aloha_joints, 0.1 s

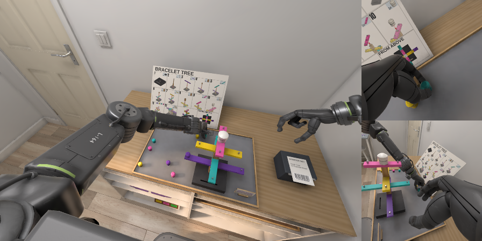R joints 104 64 -112 91 141 -60 -31, 494 -240 298, -38 32 -87, 65 76 0, 41, tips 12 12 104, 20 66 105, 6 66 105, -8 34 55, -18 33 50. L joints 72 13 -114 61 44 -28 87, 625 16 33, -1 -25 -97, -100 6 0, 7, tips 13 -26 104, 13 -53 105, 6 -37 53, -8 -34 49, -18 -34 44. Torso joints 805. Base. Camera 132 19 674, 65 17 -74, 26 -97 0
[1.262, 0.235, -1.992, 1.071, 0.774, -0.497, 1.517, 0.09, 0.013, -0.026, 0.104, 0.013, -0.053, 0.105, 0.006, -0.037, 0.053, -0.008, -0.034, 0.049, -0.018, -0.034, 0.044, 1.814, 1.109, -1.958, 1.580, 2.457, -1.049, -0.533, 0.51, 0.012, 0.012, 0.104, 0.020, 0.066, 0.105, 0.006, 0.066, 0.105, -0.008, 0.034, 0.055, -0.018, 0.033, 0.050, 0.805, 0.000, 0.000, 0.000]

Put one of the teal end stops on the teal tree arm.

[1.351, 0.269, -2.016, 1.152, 0.916, -0.495, 1.384, 0.00, 0.014, -0.035, 0.102, 0.015, -0.044, 0.103, 0.006, -0.038, 0.052, -0.008, -0.035, 0.047, -0.018, -0.034, 0.044, 1.814, 1.109, -1.958, 1.580, 2.457, -1.048, -0.533, 0.51, 0.012, 0.012, 0.104, 0.020, 0.066, 0.105, 0.005, 0.067, 0.105, -0.008, 0.034, 0.055, -0.017, 0.033, 0.050, 0.805, 0.000, 0.000, 0.000]
